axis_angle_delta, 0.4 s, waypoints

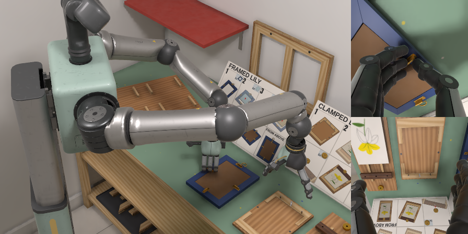R 660 -273 234, -1 0 -100, -47 88 0, 126, tips 0 -82 141, 23 80 144, 0 80 143, -23 79 144. L 506 69 37, -1 0 -100, 35 94 0, 6, tips 0 13 145, 23 -11 147, 0 -11 146, -23 -11 147. Base. Camera -1 -1373 1443, 20 77 -61, 97 -25 -1

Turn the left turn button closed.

right position: 0.0 0.0 0.0; thumb: 0.0 0.0 0.0; index: 0.0 0.0 0.0; middle: 0.0 0.0 0.0
left position: -0.1 0.0 0.7; rotation: 0.00 0.00 -1.00 12.6; gripper: 0.5; thumb: 0.0 0.0 0.0; index: 0.0 0.0 0.0; middle: 0.0 0.1 0.0; ring: 0.0 0.0 0.0
base: 0.0 0.0 0.0
